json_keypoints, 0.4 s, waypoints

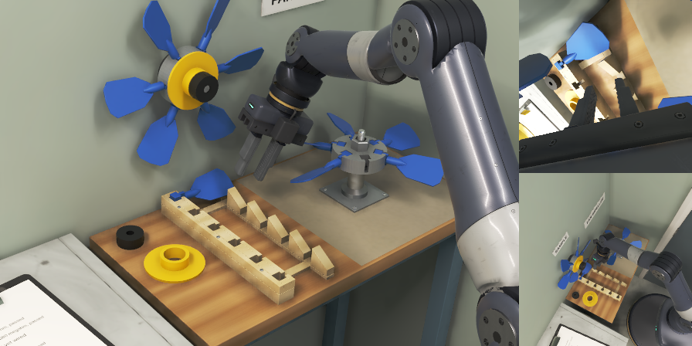R 623 -153 86, 19 38 -90, -40 -81 -43, 30. Base. Camera -160 814 831, 53 -67 -52, -76 -64 5
{"arm": {"points": [600.0, -199.0, 194.7, 633.2, -132.7, 97.1, 613.3, -172.9, 75.7]}, "base": [0.0, 0.0, 0.000]}

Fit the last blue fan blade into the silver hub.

{"arm": {"points": [595.8, -137.9, 184.8, 672.0, -110.7, 92.7, 631.5, -125.7, 68.2]}}
